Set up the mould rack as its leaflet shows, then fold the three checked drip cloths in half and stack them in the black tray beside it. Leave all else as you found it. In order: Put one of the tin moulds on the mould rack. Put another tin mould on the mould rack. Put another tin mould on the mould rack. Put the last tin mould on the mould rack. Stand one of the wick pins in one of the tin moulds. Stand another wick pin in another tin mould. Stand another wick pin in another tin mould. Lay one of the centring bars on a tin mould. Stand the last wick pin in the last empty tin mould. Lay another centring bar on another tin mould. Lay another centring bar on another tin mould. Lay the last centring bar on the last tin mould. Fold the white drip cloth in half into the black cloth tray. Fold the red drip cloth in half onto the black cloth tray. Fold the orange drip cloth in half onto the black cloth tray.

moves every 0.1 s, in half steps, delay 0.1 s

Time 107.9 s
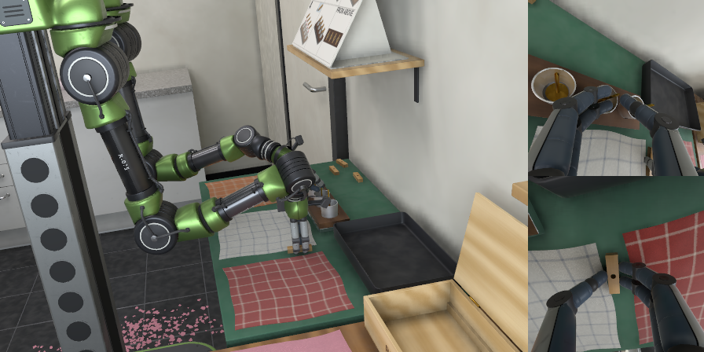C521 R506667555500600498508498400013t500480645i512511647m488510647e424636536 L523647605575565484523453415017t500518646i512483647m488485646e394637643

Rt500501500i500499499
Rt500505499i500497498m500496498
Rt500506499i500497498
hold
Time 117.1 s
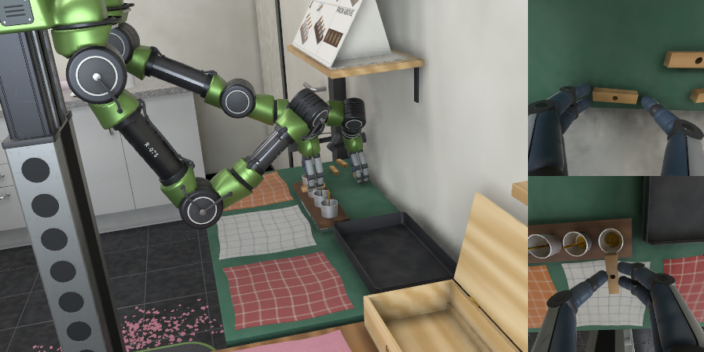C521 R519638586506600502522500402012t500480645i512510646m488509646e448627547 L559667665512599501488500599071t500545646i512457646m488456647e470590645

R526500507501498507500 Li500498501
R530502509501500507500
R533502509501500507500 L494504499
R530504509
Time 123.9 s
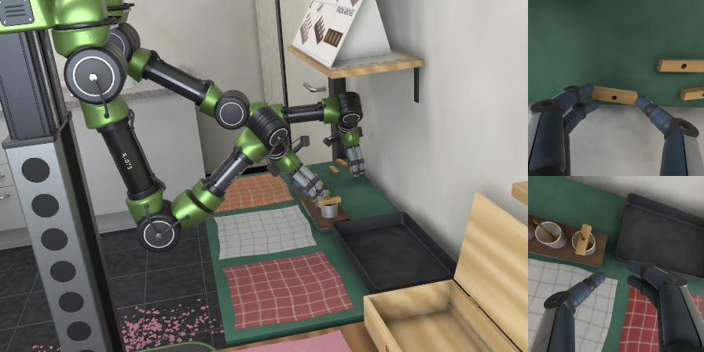C521 R516638568557582507547474415029t500476646i512522647m488522647e422636538 L556661663512599502487499599053t500536645i512461647m488470646e465599644

R503500469485470466500 L492490496
R503500472487472469500 L493490498
R502502477488478473500 L496492498
R500502482491482479500 L496492498
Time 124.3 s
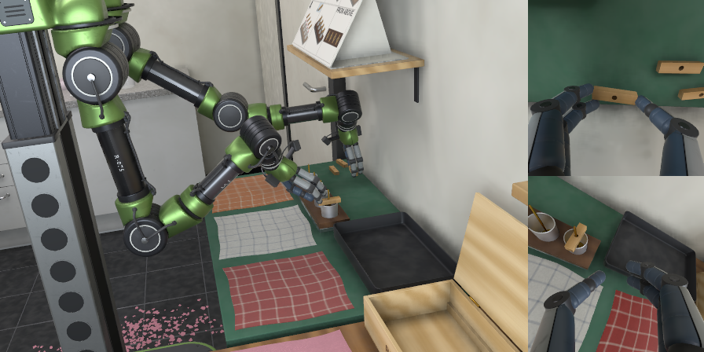C521 R517638563569571511554460426029t500476646i512522647m488522647e415637536 L555659663512599502487499599053t500536645i512461647m488470646e464600644

R501500489494488487500
hold
hold
hold
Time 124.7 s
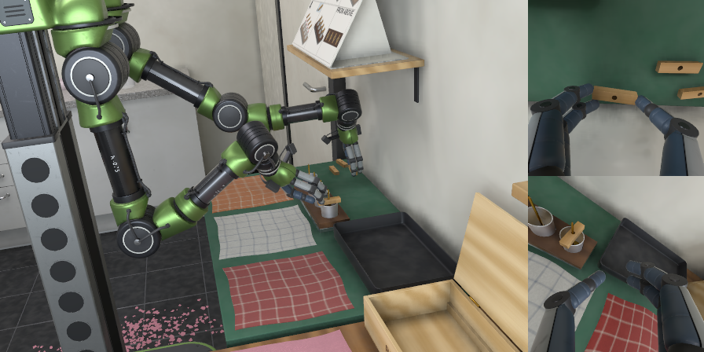C521 R518638562573567513555455430029t500476646i512522647m488522647e413637536 L555659663512599502487499599053t500536645i512461647m488470646e464600644

hold
R497498500495498497500 L495494497500504500500
R497500497489492493500 L491488492500508500500
R498500494481486490500 L487482485500514500500
R498500491476482486500 L486478480500518500500
R498500491469478484500 L483474476500522500500
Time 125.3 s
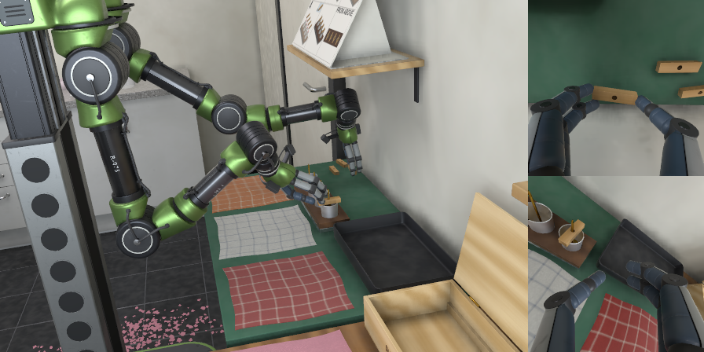C521 R518638561575565513556449435029t500476646i512522647m488522647e413637536 L554657661512599502492499600053t500536645i512461647m488470646e461603643

R500500490466476484500 L480470472500524500500
R500500490465474482500 L480466470499528498500
R498500488465474482500 L479466468499530498500
R498500488464474481500 L479466465499530498500
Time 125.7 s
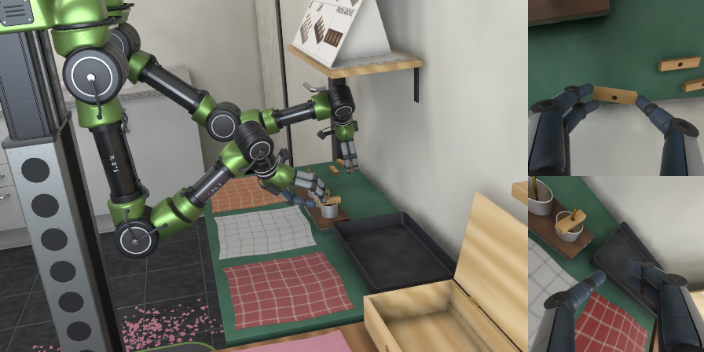C521 R518638560579560512558433454029t500476646i512522647m488522647e411638536 L551653656512599500506500600053t500536645i512461647m488470646e457608642

R497500490464474481500 L480466462500530500500
R498500488464474481500 L481470461500532500500
R500500490462474482500 L483472460500532500500
R498500488462474482500 L483476457498532501500
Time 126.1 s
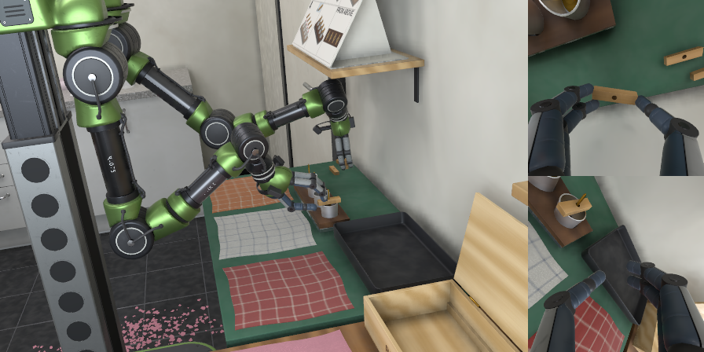C521 R518638558583554512555420477029t500476646i512522647m488522647e408638535 L549648650512599497523500597053t500536645i512461647m488470646e453612640

R497502490463474484500 L485478456498532501500
R497500490463472486500 L486480455497532500500
R496500493463472489500 L486484455499532498500
R496500493462474492500 L486484455499532498500
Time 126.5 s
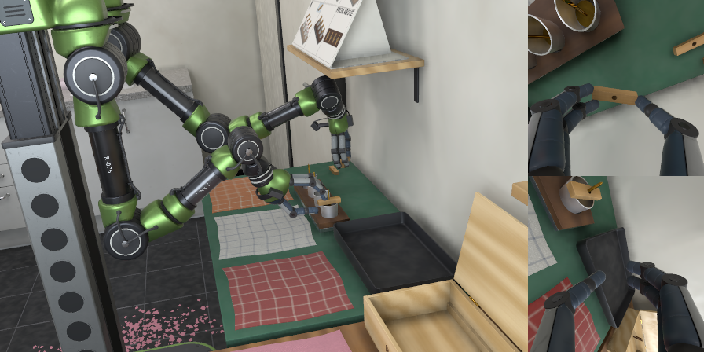C521 R518638556586549514549413503029t500476646i512522647m488522647e405638535 L546644643511599495540500592053t500536645i512461647m488470646e450614638

R495500494461474496500 L488484453499532498500
R493498495459474497500 L486484455500530500500
R492498496459474500500 L486484455498530501500
R492498496459474500500 L486484455498532501500
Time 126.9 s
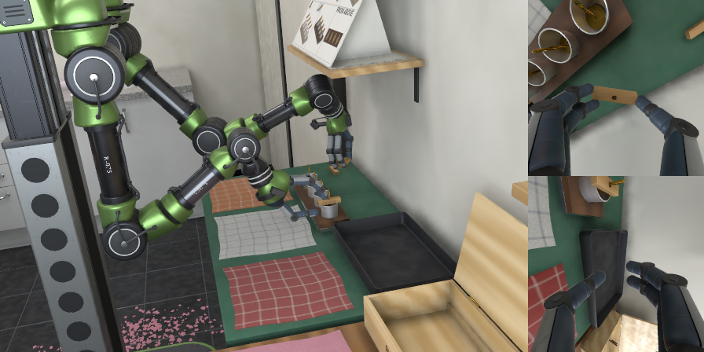C521 R518639555585550516545415529029t500476646i512522647m488522647e405638535 L545642636511599493555500583053t500536645i512461647m488470646e448616636

R492498496458474503500 L488484453497532500500
R493498498458474503500 L486484455499532498500
R493498498458476503500 L485486453499530498500
R492500499460476502500 L483486454499528498500
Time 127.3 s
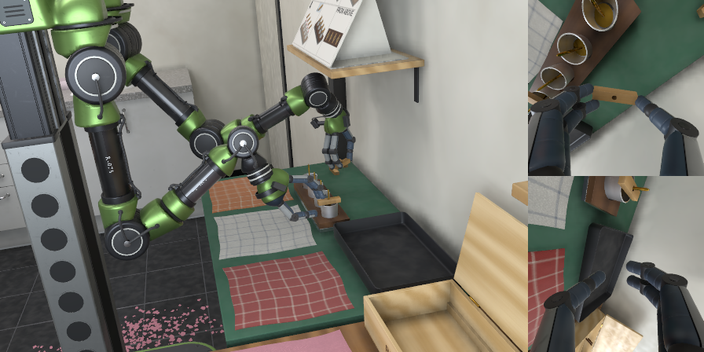C521 R517639554582555516540425553029t500476646i512522647m488522647e406638535 L543640628509599490569501572053t500536645i512461647m488470646e446617634

R490500498460474502500 L482490456500526500500
R490500498458474503500 L480490457500526500500
R490498498460472504500 L480492457500524500500
R489498499461472506500 L479494458497524500500
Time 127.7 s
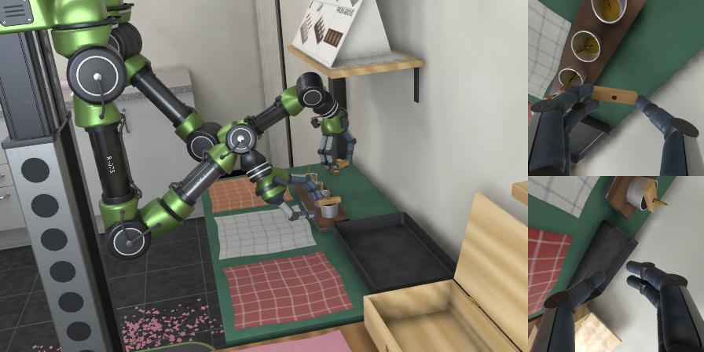C521 R516639554579560515531440574029t500476646i512522647m488522647e406638535 L540638621507599489579501561053t500536645i512461647m488470646e444618632

R487498500465470508500 L479496458497522500500
R484498503466468509500 L477496459497522500500
R483498504467468514500 L477496459500522500500
R483498504469466515500 L476498461500522500500
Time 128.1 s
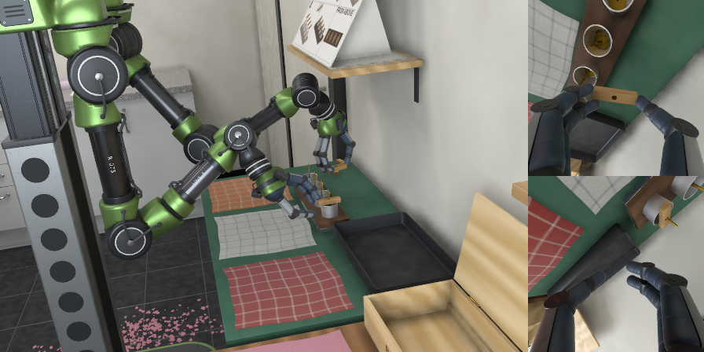C521 R514639554573566516520458588029t500476646i512522647m488522647e406638535 L537638614506599487586501551053t500536645i512461647m488470646e442620631

R483498504469466515500 L476498461500520500500
R483498504469466515500 L477498465500520500500
R483498504469466515500 L475498469500518500500
R483498504469466515500 L474498475500518500500
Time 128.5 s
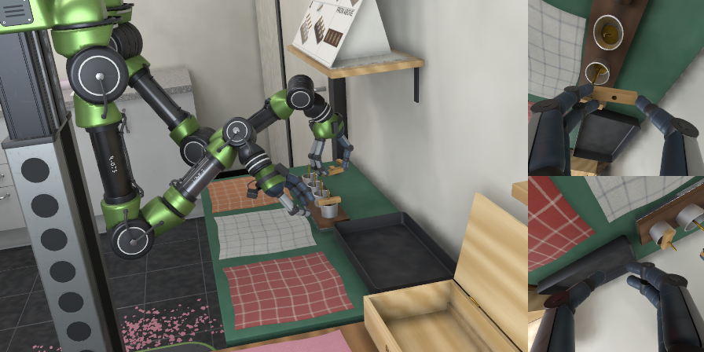C521 R511639555564575516505475597029t500476646i512522647m488522647e408638535 L533638608505599487591501541053t500536645i512461647m488470646e440621629

R481498505470466517500 L474498480497516500500
R481498505470466517500 L473498486497516500500
R481500505470468517500 L475498492497514500500
R483500504470468514500 L476500496500512500500
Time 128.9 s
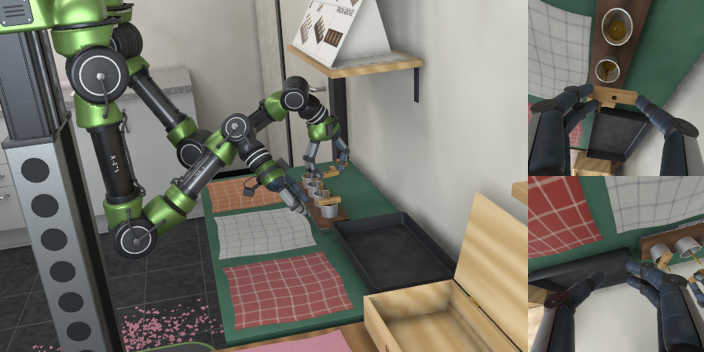C521 R508639555554583514488492599029t500476646i512522647m488522647e409638536 L530637604504599485595501532053t500536645i512461647m488470646e437623629

R484500505472470513500 L477500498500510500500
R485498504476474512500 L482500500
R488498504482480510500 L484500500500506500500
hold
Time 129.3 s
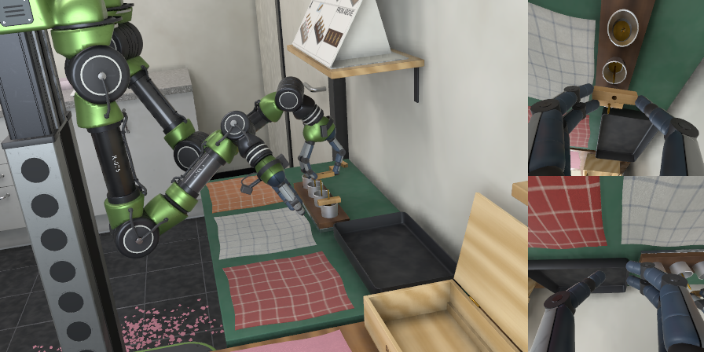C521 R506639556545589509472505596029t500476646i512522647m488522647e410638537 L526638604503599485596501527053t500536645i512461647m488470646e435624630

R496498501494494502500
hold
hold
hold
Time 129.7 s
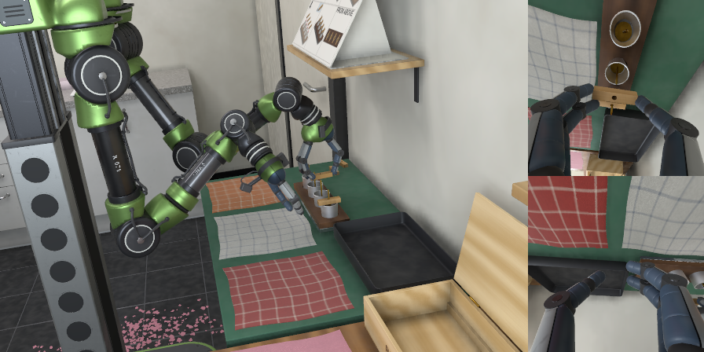C521 R505639556544590507468508594029t500476646i512522647m488522647e410638537 L526638604502599485597501526053t500536645i512461647m488470646e435624630

hold
L498500504
L498502507501500502500
L496504508
L496506508
L496506508503500500500
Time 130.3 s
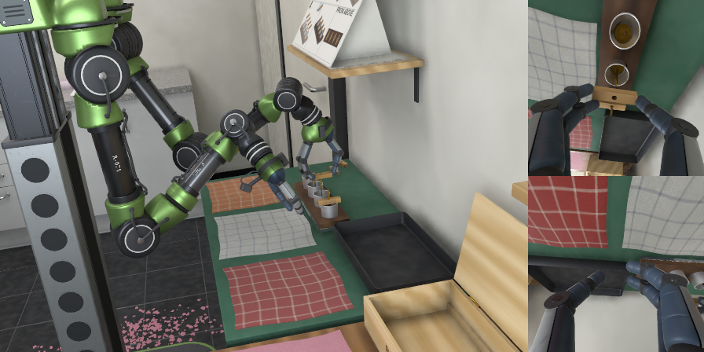C521 R505639556544590507468508594029t500476646i512522647m488522647e410638537 L526638605502599486597502526053t500536645i512461647m488470646e435624630

L498504507
L498502507
hold
L498500504
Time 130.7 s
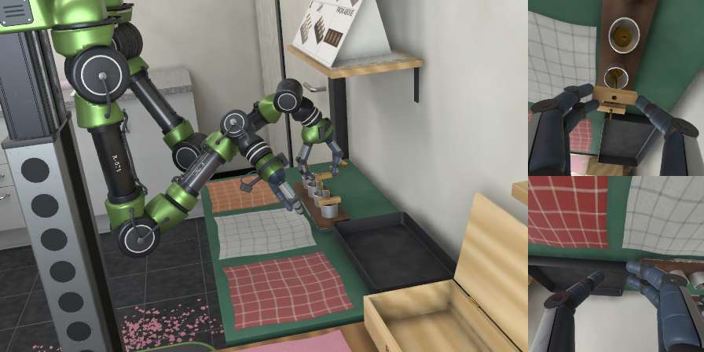C521 R505639556544590507468508594029t500476646i512522647m488522647e410638537 L525639606502599487597502526053t500536645i512461647m488470646e434624630

hold
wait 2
L497500500
L497504500
L497508500
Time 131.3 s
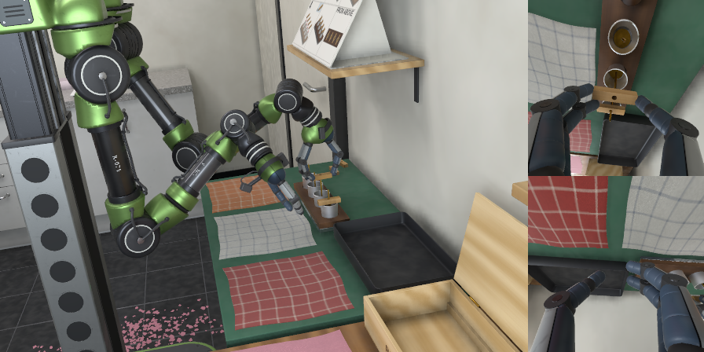C521 R505639556544590507468508594029t500476646i512522647m488522647e410638537 L525640606502599487597502526053t500536645i512461647m488470646e434625631

L497512500500502500500
L498514501
L498516501
L498520501500500500500
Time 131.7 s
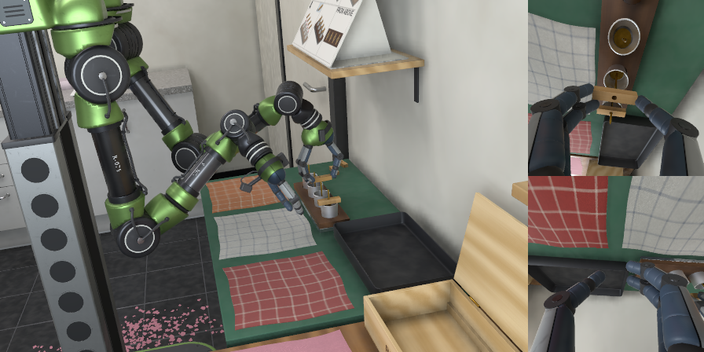C521 R505639556544590507468508594029t500476646i512522647m488522647e410638537 L525642606501599487597502525053t500536645i512461647m488470646e434625631

L498522501
L497526500
L497526500
L497526500
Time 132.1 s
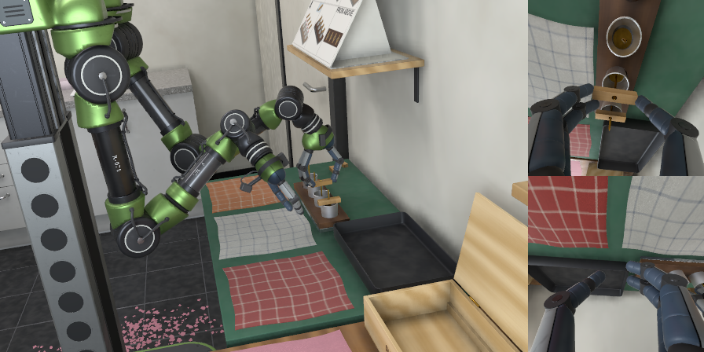C521 R505639556544590507468508594029t500476646i512522647m488522647e410638537 L525646606501599487597502525053t500536645i512461647m488470646e432626631

L498522501
L498518501
L498514501
hold
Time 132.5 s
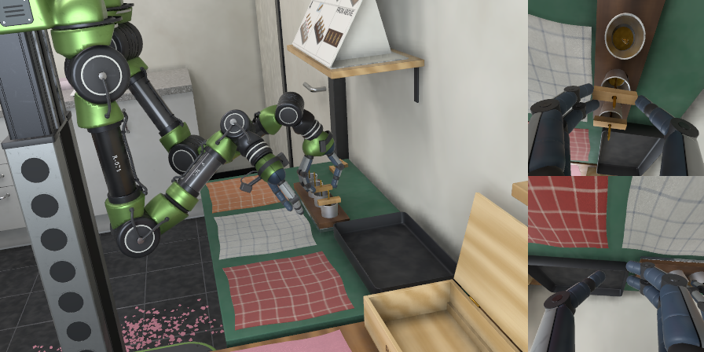C521 R505639556544590507468508594029t500476646i512522647m488522647e410638537 L525649606501599487597502525053t500536645i512461647m488470646e431627632

hold
hold
hold
Lt500497500i500505499
Lt500501500i500501500
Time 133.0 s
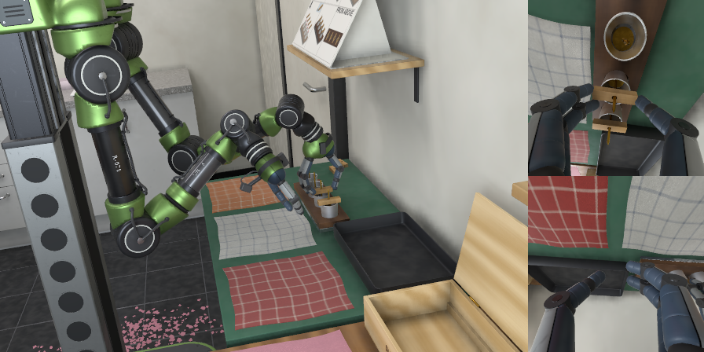C521 R505639556544590507468508594029t500476646i512522647m488522647e410638537 L525650606501599487597502525053t500536645i512461647m488470646e431627632

Lt500502500i500498500m500498500
Lt500503500i500497500m500497500
Lt500504500i500496500m500495500
Lt500508500i500492500m500488500
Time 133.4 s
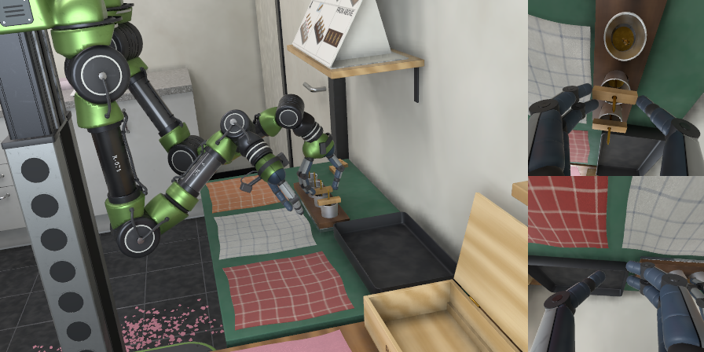C521 R505639556544590507468508594029t500476646i512522647m488522647e410638537 L525650606501599487597502525059t500539645i512458647m488467646e431627632

Li500495499m500488500
Li500498499
Lm500495500
Lt500501500i500501500
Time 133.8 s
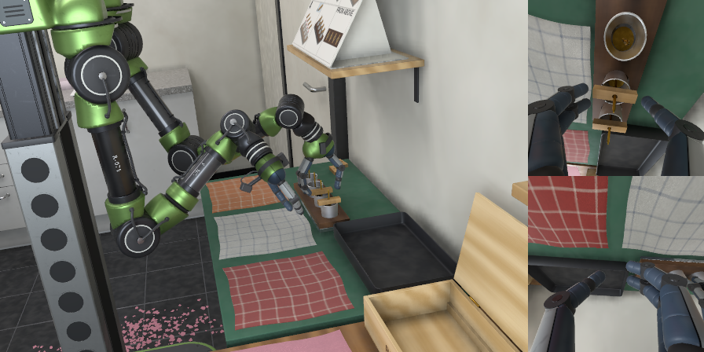C521 R505639556544590507468508594029t500476646i512522647m488522647e410638537 L525650606501599487597502525073t500545645i512455646m488456646e431627632

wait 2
R497500503498496501500 L498494501
R494500502497492503500 L498488501
R493500504495488504500 L498478501
R491500505495484504500 L498470501
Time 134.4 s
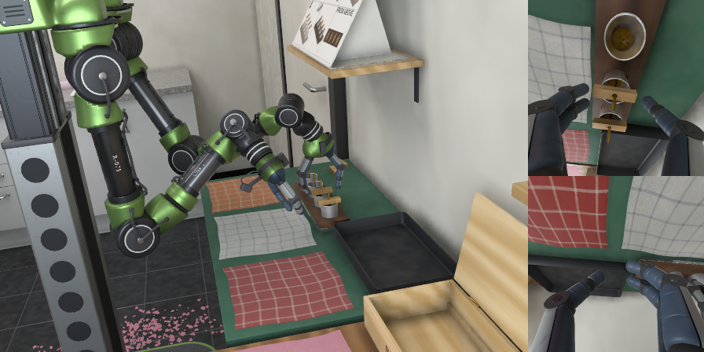C521 R505640556542590508465509593029t500476646i512522647m488522647e410638536 L525649606501599487597502525073t500545645i512455646m488455646e431626632

R489500506494480505500 L500464503
R488500507492478506500 L501460507500496500500
R488498507491474508500 L504462517500492500500
R486500509489472509500 L508466529501486502500
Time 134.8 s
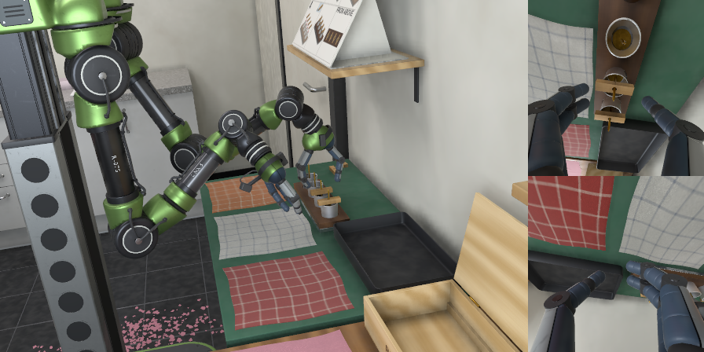C521 R503640557538592509454511588029t500476646i512522647m488522647e409638536 L526643607502599487596502527073t500545645i512455646m488455646e433625631

R486500509488472507500 L514472545501480502500
R486500509488472507500 L518476557501472502500
R486500509489472509500 L520482569501466502500
R486500509489470509500 L520488574503462503500
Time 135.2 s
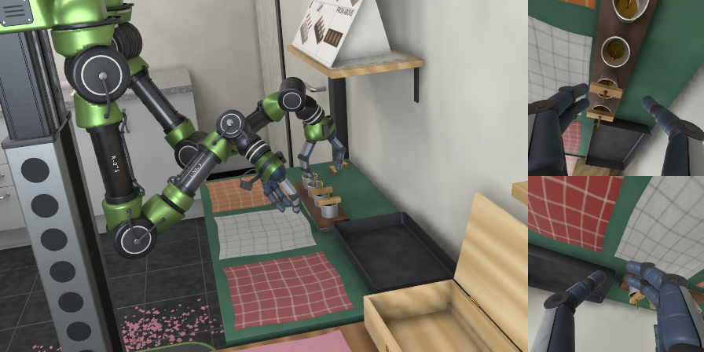C521 R501640558533594508440514579029t500476646i512522647m488522647e408638536 L529639615502599488592503539073t500545645i512455646m488455646e437624633

R486500509489470509500 L521494579503458503500
R486500509489470509500 L519498580503454503500
R485500510489472509500 L519500583504452502500
R486500509491472508500 L517500584504452502500
